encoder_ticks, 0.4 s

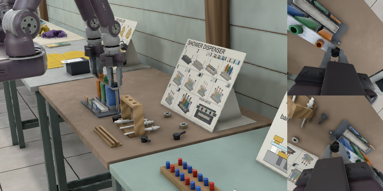R joints -18 31 34 93 1 21 149, 415 -75 132, 0 0 -100, -75 66 0, 27. L joints -4 27 39 95 0 20 -151, 413 164 132, -1 0 -100, -43 90 0, 26. Torso joints 801. Base. Camera -172 -1864 615, 35 89 -28, 92 -39 -7
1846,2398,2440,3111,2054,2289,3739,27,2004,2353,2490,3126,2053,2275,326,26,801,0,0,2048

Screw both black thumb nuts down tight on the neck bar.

1846,2398,2440,3113,2054,2288,3932,38,2005,2349,2493,3129,2050,2268,133,38,801,0,0,2048
